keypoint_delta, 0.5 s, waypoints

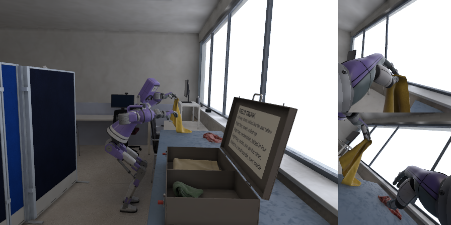R 49 321 2089, 54 70 47, 53 -71 46, 50, tips 15 14 124, 21 79 125, 4 79 125, -13 80 122. L 83 158 2531, 86 52 -1, -39 63 -67, 0, tips 18 -46 122, 24 -58 126, 4 -54 124, -12 -51 122. Base. Camera 543, 0 12 99, 100 -3 0

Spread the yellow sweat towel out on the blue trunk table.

R500500500498503498502497502t500499500i500500500m500500500r500500500 L509500496503496504502495504t503472483i495522490m501508496r500499500 B500500500
